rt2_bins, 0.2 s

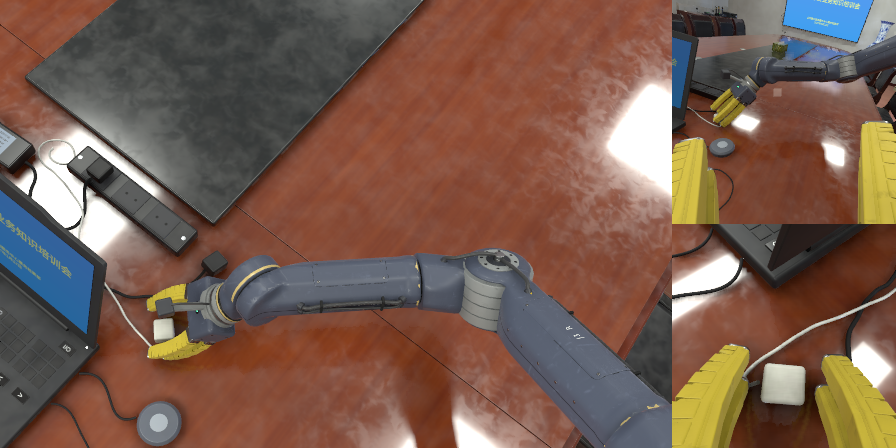R 716 -333 20, 61 29 -74, 43 -90 0, 58. L 530 74 269, -4 -99 -13, -95 -1 30, 110. Camera 496 -95 1206, 1 -41 -91, -94 -32 13

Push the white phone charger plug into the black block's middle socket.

0 128 128 129 128 128 129 212 128 128 128 128 128 128 0
